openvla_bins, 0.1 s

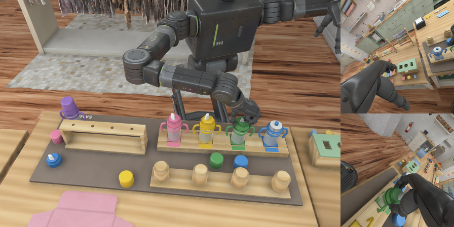R 264 31 970, 0 70 71, 97 -16 17, 46, tips 15 17 124, 24 77 125, 6 78 125, -10 41 58, -21 40 53. L 574 -261 962, 0 70 71, -30 -68 67, 96, tips 15 12 123, 21 -106 124, 4 -106 125, -13 -107 122, -28 -104 102. Base. Camera 855, -1 -70 -71

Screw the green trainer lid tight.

128 128 127 129 150 150 81 128 126 128 128 129 127 128 128 128 128 128 128 128 128 128 128 128 128 128 128 128 255 128 128 128 128 128 128 128 128 128 128 128 128 128 128 128 128 128 128
